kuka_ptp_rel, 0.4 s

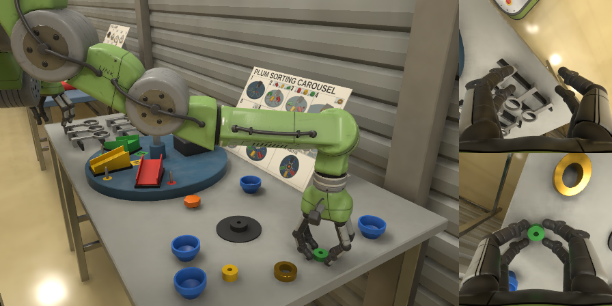R joints 28 24 22 39 148 102 0, 534 -439 15, 0 0 -100, -50 87 0, 21, tips 18 -18 146, 18 19 146, -18 19 146, -18 -20 147. L joints 70 -28 46 93 123 144 12, 184 482 103, 0 0 -100, -75 66 0, 72, tips 18 44 146, 18 -44 147, -18 -44 146, -18 44 147. Torso joints 791. Base. Camera 54 -868 489, 48 79 -39, 85 -52 0

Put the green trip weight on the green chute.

R: PTP_REL {A1 0.00, A2 -0.14, A3 0.12, A4 0.11, A5 -0.04, A6 0.09, A7 -0.04}
R: GRIP(0.0)
R: SET_thumb({thumb_x 0.0, thumb_y 7.0, thumb_z -3.0})
R: SET_index({index_x 0.0, index_y -11.1, index_z -4.6})
R: SET_middle({middle_x 0.0, middle_y -11.1, middle_z -4.6})
R: SET_ring({ring_x 0.0, ring_y 11.3, ring_z -4.8})
L: PTP_REL {A1 0.06, A2 0.01, A3 0.00, A4 -0.02, A5 0.02, A6 0.00, A7 -0.05}
L: GRIP(71.9)
